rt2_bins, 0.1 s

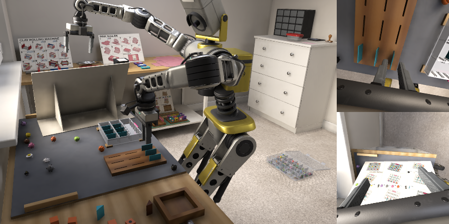R 586 -317 317, 15 0 -99, -88 -45 -13, 110. L 350 198 68, 1 -1 -100, 19 -98 1, 24. Base. Camera 501 1127 551, -23 -90 -37, -97 24 1

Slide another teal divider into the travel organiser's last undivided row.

0 128 128 128 128 128 128 0 128 128 128 128 128 128 199 128 128 128
